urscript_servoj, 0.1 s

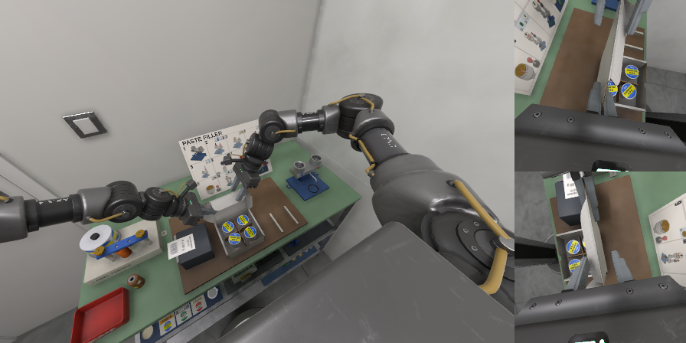R joints 89 40 -100 105 -54 9 -116, 513 -157 191, -1 48 -88, 100 2 0, 41. L joints 89 15 -121 95 -15 4 -99, 511 -55 147, 1 -69 -72, -100 -2 1, 1. Torso joints 862. Base. Camera 121 -38 711, 62 -33 -71, -47 -88 0
servoj([1.5470, 0.7055, -1.7395, 1.8266, -0.9466, 0.1619, -2.0197]) # right
rq_move(159) # right
servoj([1.5570, 0.2619, -2.1193, 1.6586, -0.2647, 0.0769, -1.7290]) # left
rq_move(252) # left
set_torso([0.862])
set_base([0.000, 0.000, 0.0000])

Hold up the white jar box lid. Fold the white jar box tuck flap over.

servoj([1.5476, 0.7058, -1.7392, 1.8254, -0.9473, 0.1638, -2.0202]) # right
rq_move(239) # right
servoj([1.5573, 0.2617, -2.1193, 1.6600, -0.2654, 0.0744, -1.7279]) # left
rq_move(254) # left
